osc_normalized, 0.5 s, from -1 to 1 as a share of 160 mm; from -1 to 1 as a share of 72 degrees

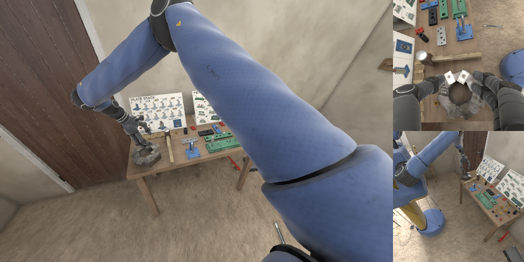R 778 115 985, 12 -43 -89, -98 12 -18, 58, tips 0 -41 176, 15 39 178, -15 39 178. Base. Head -14 38. Camera 141 -23 1500, 76 -19 -62, -24 -97 0

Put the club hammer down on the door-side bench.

[-0.003, 0.003, 0.002, 0.000, 0.000, 0.000, 0.24, 0.000, 0.000, 0.000, 0.000, 0.000, 0.000, 0.000, 0.000, 0.000, 0.303, -0.791, 0.076, 0.000, 0.000]
